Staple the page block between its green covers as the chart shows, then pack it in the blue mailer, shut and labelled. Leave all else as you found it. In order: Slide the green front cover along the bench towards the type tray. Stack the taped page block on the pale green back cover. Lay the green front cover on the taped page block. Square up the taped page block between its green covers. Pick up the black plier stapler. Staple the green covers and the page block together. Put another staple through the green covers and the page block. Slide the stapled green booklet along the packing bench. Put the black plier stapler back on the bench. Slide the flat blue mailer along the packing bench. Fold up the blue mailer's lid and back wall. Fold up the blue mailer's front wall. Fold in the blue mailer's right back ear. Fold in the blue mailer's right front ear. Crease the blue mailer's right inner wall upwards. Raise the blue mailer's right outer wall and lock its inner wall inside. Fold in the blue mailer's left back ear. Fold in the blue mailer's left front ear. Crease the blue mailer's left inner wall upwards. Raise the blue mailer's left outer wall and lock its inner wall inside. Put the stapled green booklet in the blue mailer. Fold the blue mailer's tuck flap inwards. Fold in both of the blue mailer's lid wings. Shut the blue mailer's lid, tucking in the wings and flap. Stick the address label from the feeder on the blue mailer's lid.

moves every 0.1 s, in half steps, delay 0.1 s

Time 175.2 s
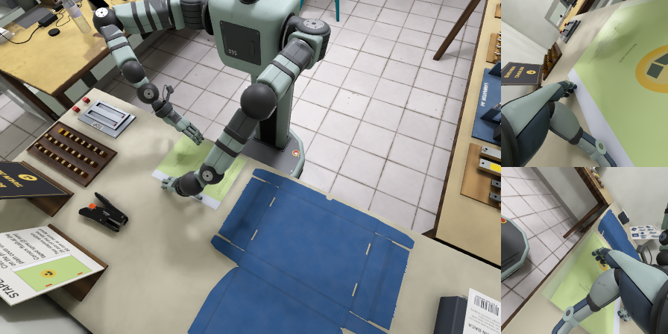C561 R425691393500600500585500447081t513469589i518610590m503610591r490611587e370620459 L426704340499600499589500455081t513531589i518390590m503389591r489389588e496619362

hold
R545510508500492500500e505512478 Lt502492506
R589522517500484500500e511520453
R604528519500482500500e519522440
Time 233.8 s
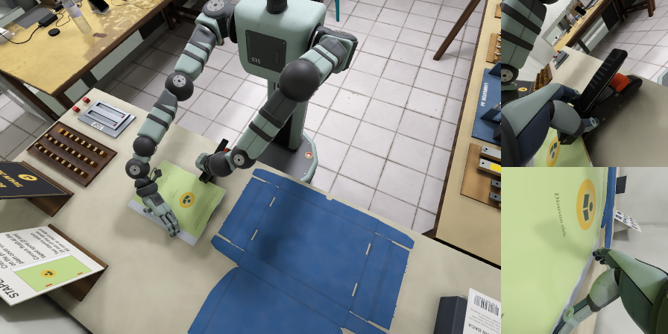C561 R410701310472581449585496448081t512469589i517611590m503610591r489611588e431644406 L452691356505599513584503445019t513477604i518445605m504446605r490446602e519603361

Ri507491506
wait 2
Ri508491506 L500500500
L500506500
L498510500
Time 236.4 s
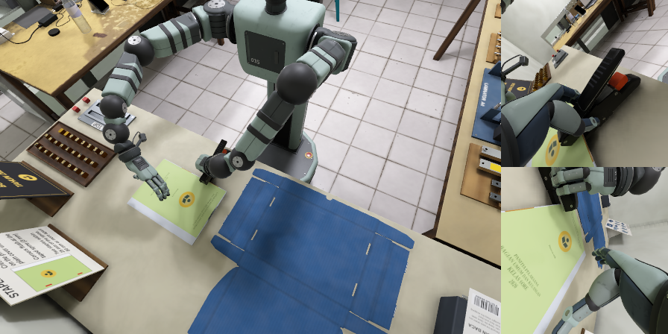C561 R406680335486591461586492450081t513469589i518610590m503610591r489611588e400625431 L452693356505599513584503445019t514477604i518445605m504446605r489447602e518604361

R516460589526494475500
R516460589526494475500
R516460589526494475500e490486527
R516460585526494475500
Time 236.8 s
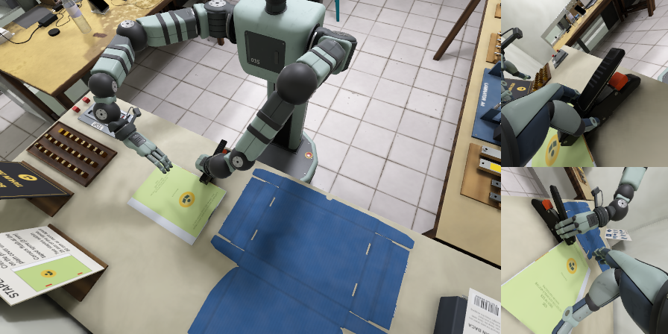C561 R409672355504597478586486451081t513469589i518610590m503610591r489611588e396619441 L452693356505599513584503445019t514477604i518445605m504446605r490447602e518604360

R512474558519496482500
R509488525
hold
hold
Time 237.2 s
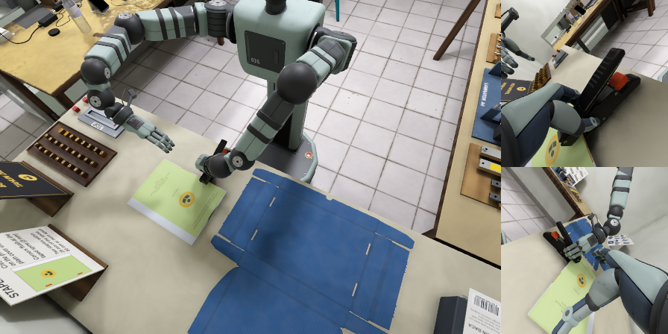C561 R411666368516598490586481452081t513469589i518610590m503610591r489611588e394617446 L452693356505599513584503445019t514477604i518445605m504446605r490447602e518604360

hold
R504498501
hold
R506498501
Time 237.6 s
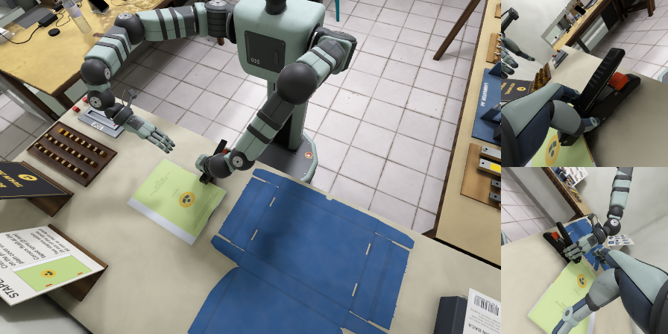C561 R411666368516598490586481452081t513469589i518610590m503610591r489611588e394617446 L452693356505599513584503445019t514477604i518445605m504446605r490447602e518604360

hold
R504498501 Lt500471488m499509497r500504499
hold
hold
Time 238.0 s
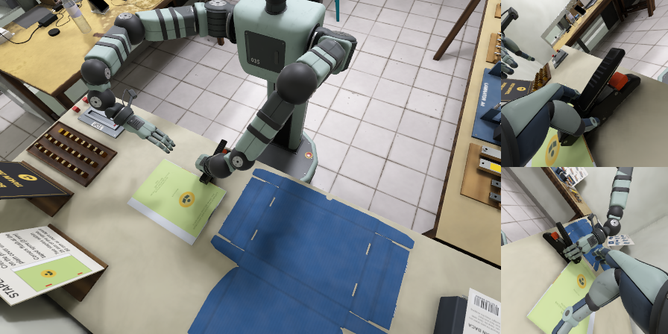C561 R411666368516598491586481452081t513469589i518610590m503610591r489611588e394617446 L452693356505599513584503445019t514477604i518445605m504446605r490447602e518604360

Rt502501501
Rt522516508i501503498m500503500
Rt547543506i502506496m500509499r499503499
Rt553571492i504508494m500513498r498507497
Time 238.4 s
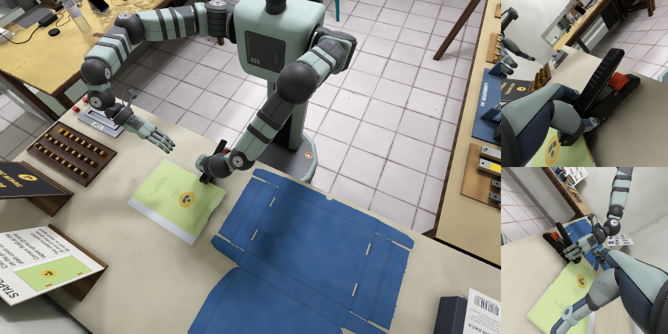C561 R411666367516598491586481452081t519472592i518611589m503611591r489611588e394617445 L452693356505599513584503445019t514477604i518445605m502446605r490447602e518604360

Rt529587473m500514495r497507497
Rt490580466i502504496m500507497r497507496
Rt476551476i501503497
Rt480522491m500501499r499502498
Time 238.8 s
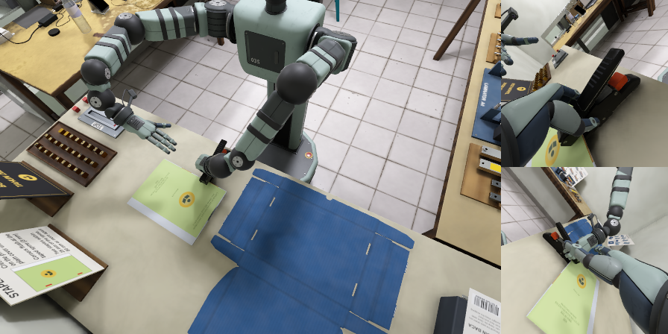C561 R411666367516598491586481452047t570564572i522619583m503628587r486620584e394617445 L452693356505599513584503445019t514477604i518445605m502446605r490447602e518604360

Rt489506500r499501499
R513506508499498496500t494502501r499502498 Lt499471488r501505498
R535522527494496487500t496502500r500501498
R552536544489494480500r500501498
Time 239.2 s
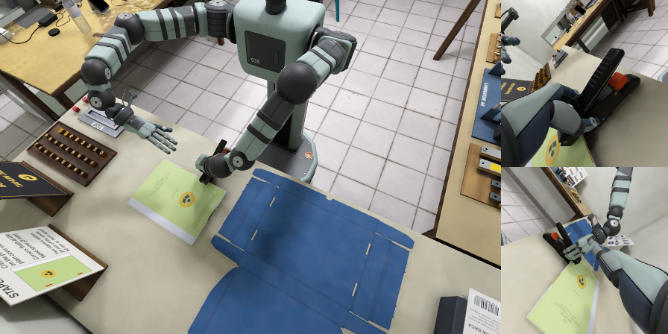C561 R412666368517598490586480452026t549586563i522621581m503628586r485622582e394618446 L452693356505599513584503445019t513477604i518445605m502446605r490447602e518604360

R557538553487492476500
R559538551488492474500r500501499
R560538549487492476500t501500500r500502498
R565538541489494478500r500501498
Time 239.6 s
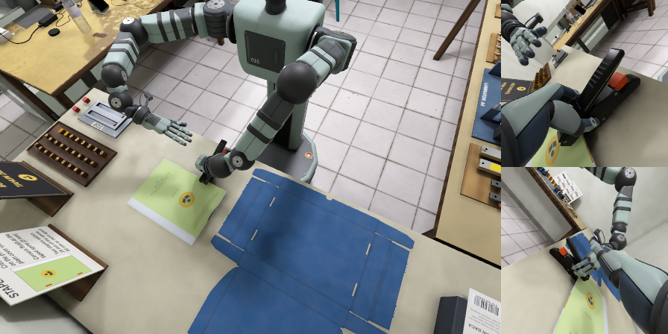C561 R424675378534593484583463459025t546587563i522621581m503628586r485621584e389630460 L452693356505599513584503446019t513477604i518445605m502446605r490447602e518604360

R578538523r500502498
R590538509t501500500r500500499e504538499
R597538502500498500500t499500500
R589530496
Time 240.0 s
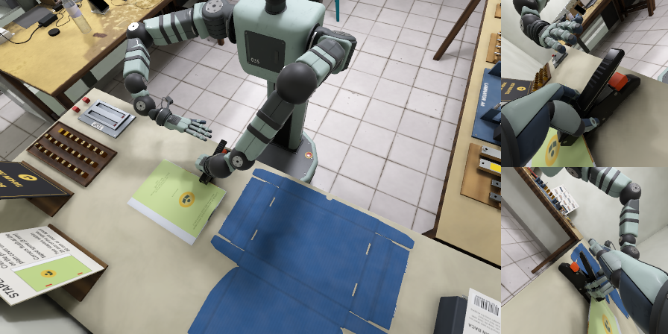C561 R440683383543588481581453464025t548587563i522621581m503628586r485622581e389638466 L452693356505599513584503445019t513477604i518445605m502446605r490447602e518604360

R568516487t498501500
R553506481t499501500
R548502476
R548502474t501500500
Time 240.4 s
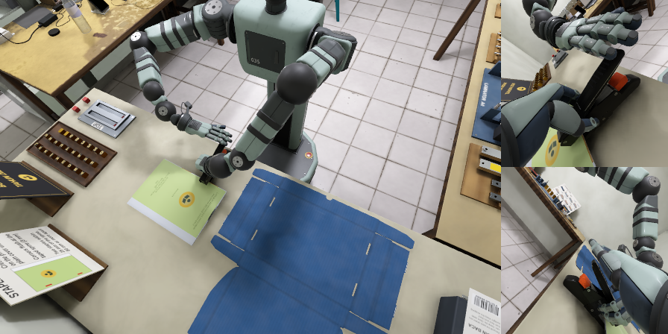C561 R455688381543588481581453464025t547587563i522621581m503628586r485622581e390643460 L452693356505599513584503445019t513477604i518445605m502446605r490447602e518604360

R546500476e514520462
R546500476e514516462
R548502476t498501500e516516460
R541500480t497501500e513508467
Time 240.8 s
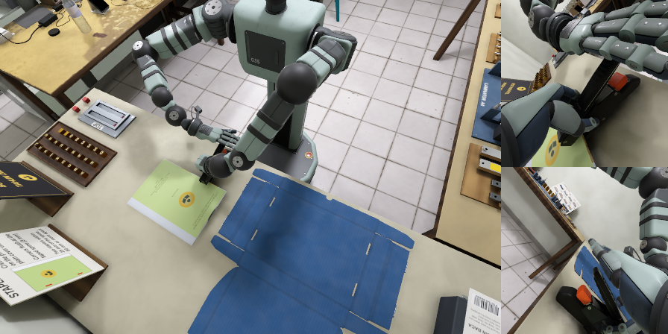C561 R465688375543588481581453464025t548587562i522621581m503628586r485622581e393646452 L452693356505599513584503445019t513477604i518445605m502446605r490447602e518604360

R522500489e506502483
Rt499500500e503502494
Rt502499500
hold
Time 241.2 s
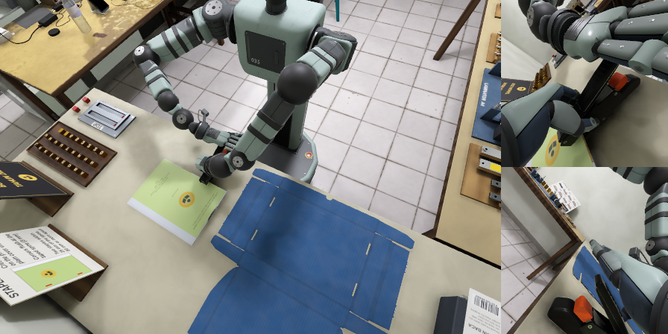C561 R470688372543588481581453464024t545588562i522621581m503628586r485622581e395647447 L452693356505599513584503445019t513477604i518445605m502446605r490447602e518604361

hold
hold
hold
hold
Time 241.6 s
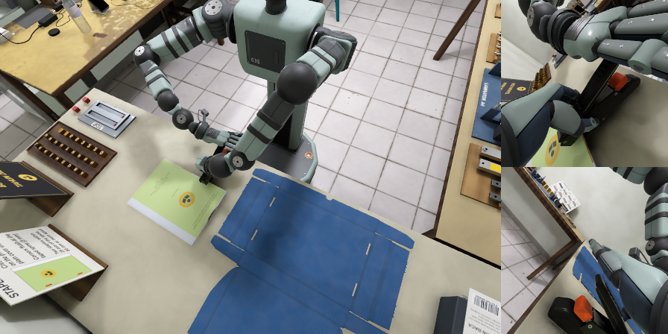C561 R470688372543588481581453464025t547587562i522621581m503628586r485622581e395647447 L452693356505599513584503445019t513477604i518445605m502446605r490447602e518604360

R502510502
R503520505
R503524505
R503524505
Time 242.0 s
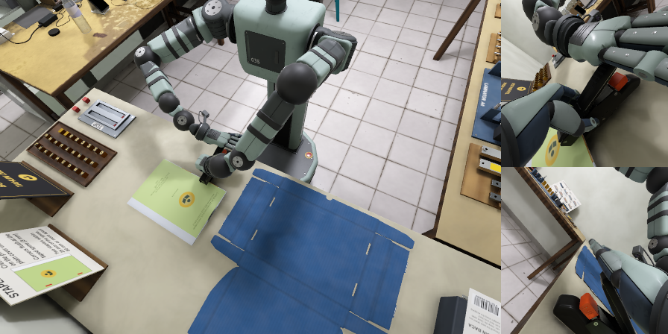C561 R470691373543588481581453464025t547587562i522621581m503628586r485622581e395648448 L452693356505599513584503445019t513477604i518445605m502446605r490447602e518604360

R505524505
R505524505t499500500
R503524505
R503524505t499501500
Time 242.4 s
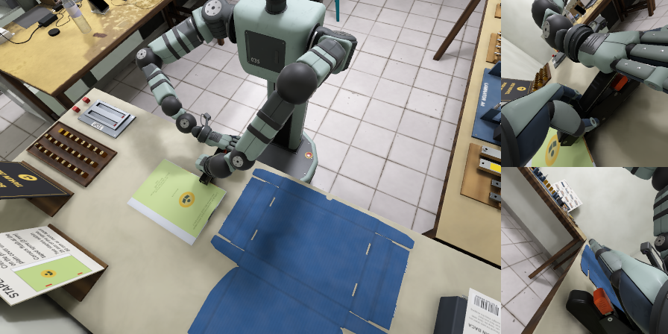C561 R471696373543588481581453464025t547587562i522621581m503628586r485622581e395650448 L452693356505599513584503446019t513477604i518445605m502446605r490447602e518604360

hold
R502512502
hold
Rt499500500 Lt499471488m502509496r500504499
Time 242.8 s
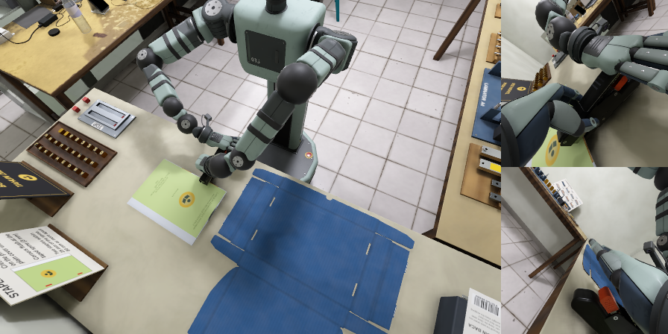C561 R471697374542588480581453464025t547587562i522621581m503628586r485622581e395651448 L452693356505599513584503446019t513477604i518445605m502446605r490447602e518604360

Rt500500501
R502514502
R502518502
R502522502t500500499
R502522502t499501499
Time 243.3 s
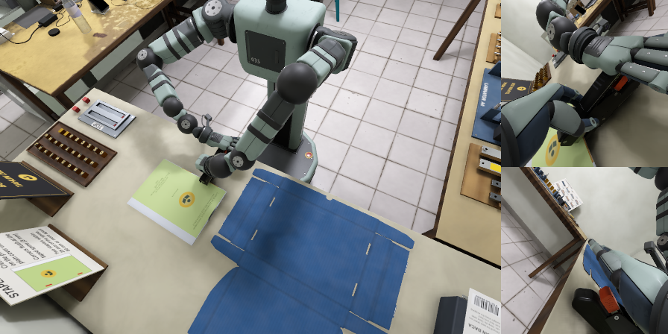C561 R471698374542588480581453464025t547587563i522621581m503628586r485622581e395651448 L452693356505599513584503446019t513477604i518445605m504446605r490447602e518604360

R501522504
hold
hold
R500524502
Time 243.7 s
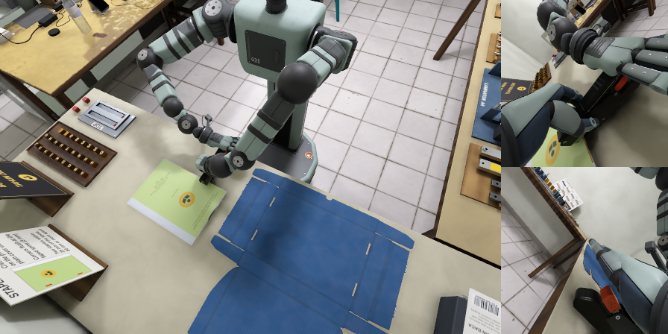C561 R471698374542588479581453465025t547587562i522621581m503628586r485622581e395651448 L452693356505599513584503446019t513477604i518445605m504446605r490447602e518604360

R499528504
R499532504
R501534504
Rt499500500
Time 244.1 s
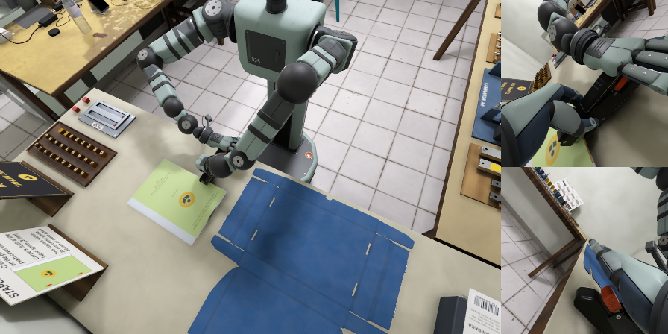C561 R471698374542588479581453465025t547587562i522621581m503628586r485622581e396651448 L452693356505599513584503446019t512477604i518445605m504446605r490447602e518604360

hold
R497528504t499500500 L502498500
Rt499500500
Rt498501500
R499532504
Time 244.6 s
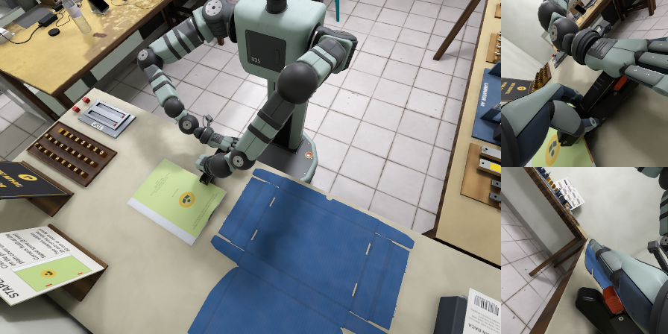C561 R471699374541589479582454465025t546588562i522621581m503628586r485622581e396651448 L452693356505599513584503446019t512477604i518445605m504446605r490447602e518604360

R499536504
R499538506t501500500
R499540506
R499540506
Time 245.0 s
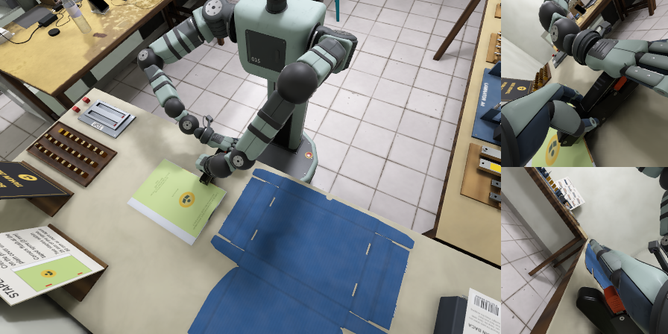C561 R471700374541589478582454465024t546588562i522621581m503628586r485622581e396651448 L452693356505599513584503446019t512477604i518445605m504446605r490447602e518604360

Rt501499500
hold
Rt500500501
Lt500472488m500509496r500505498
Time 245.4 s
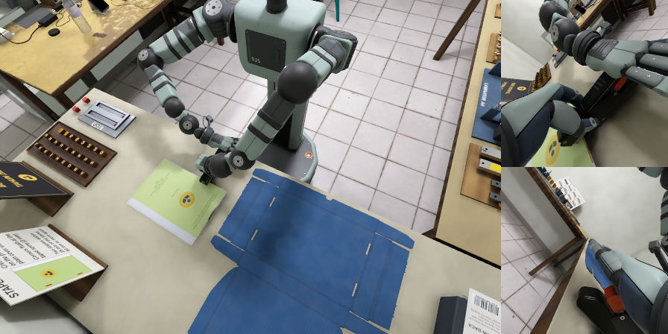C561 R471700374540589478582454465025t547587563i522621581m503628586r485622581e396651448 L452693356505599513584503446019t512477604i518445605m504446605r490447602e518604360

R501542506
R501544508
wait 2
R501544508
Rt499501499
R501544508
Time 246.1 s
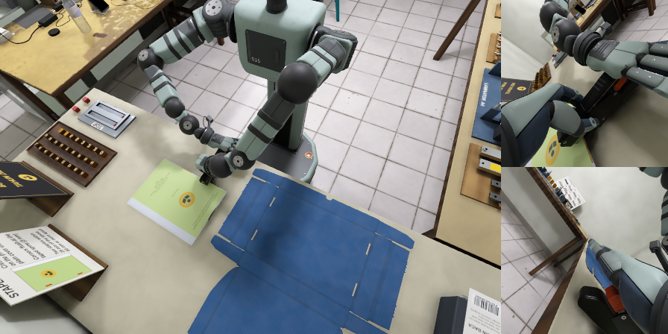C561 R471700374540589478582454465025t547587562i522621581m503628586r485622581e396651448 L452693356505599513584503446019t513477604i518445605m504446605r489447602e518605360

hold
hold
R501546508
R501548508
Rt499500500
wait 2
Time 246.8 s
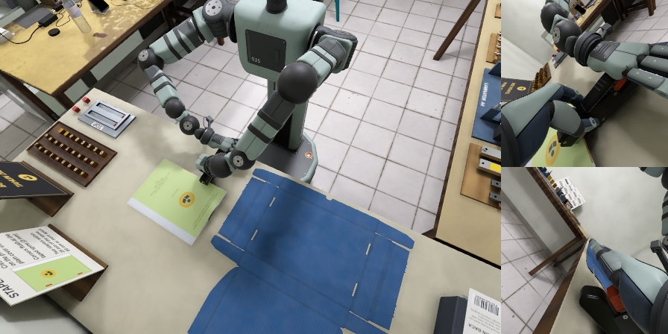C561 R471701374540589478582454465025t546588562i522621581m503628586r485622581e396652448 L452693356505599513584503446019t513477604i518445605m504446605r489447602e518605360

R499514504t499500500e504516503
R496482499t498501501
R495460495t499501501
R489444494
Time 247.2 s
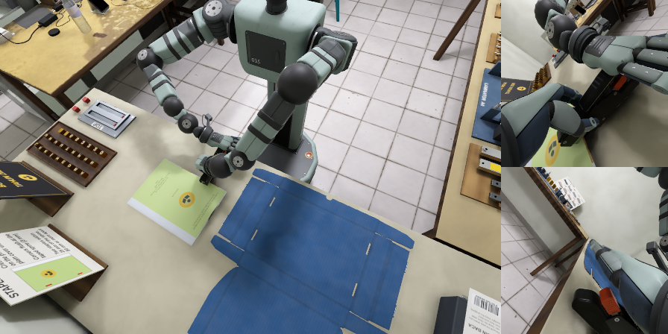C561 R471697374540589480582455464024t545588562i522621581m503628586r485622581e395651448 L452693356505599513584503446019t513477604i518445605m504446605r489447602e518605360

R464452511t501500500
R441472534t499500500
R429484545t501500500e481484562
R425488544t502499500e485484563
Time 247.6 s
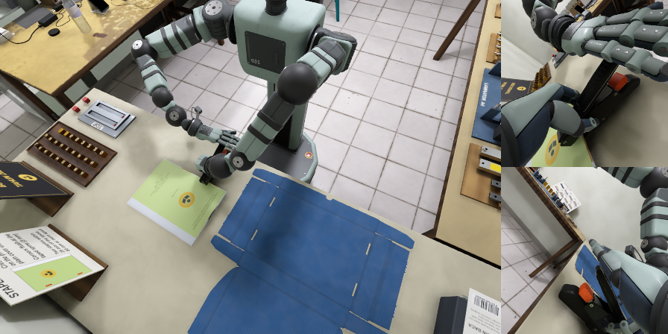C561 R461689377542589481581453464025t546587563i522621581m503628586r485622581e392645453 L452693356505599513584503446019t513477604i518445605m504446605r489447602e518604361

R427490542e488482555
R427488542t501500500e490480553
R427488542
R428488534500502502500
